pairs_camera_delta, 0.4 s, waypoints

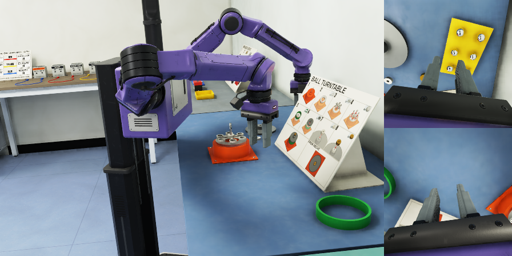R 196 39 1092, 7 95 30, -74 -15 66, 34. L 468 -82 1616, 6 95 30, 97 2 -26, 31. Base. Camera 1385, -7 -95 -30

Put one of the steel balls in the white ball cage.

R: position x=+0 y=+0 z=+0 rotation rx=+0.0 ry=+0.0 rz=+0.1 | L: position x=+17 y=+36 z=+10 rotation rx=-0.1 ry=+0.2 rz=-0.7 | base forward=+0 left=+0 turn_left=+0.0
